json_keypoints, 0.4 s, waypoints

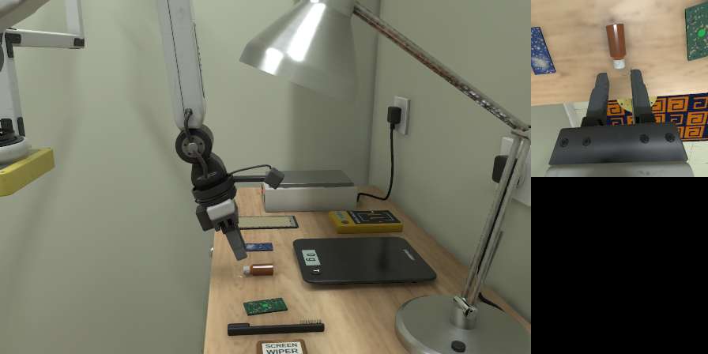R 475 49 52, 35 1 -94, 0 -100 -1, 23. Camera 465 -629 359, 7 96 -26, 100 -8 0
{"arm": {"points": [433.0, 47.5, 164.7, 474.5, 70.4, 52.3, 474.7, 27.0, 51.9]}}

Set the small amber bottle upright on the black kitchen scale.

{"arm": {"points": [434.4, 48.0, 161.1, 474.7, 70.6, 48.2, 474.9, 27.1, 48.0]}}
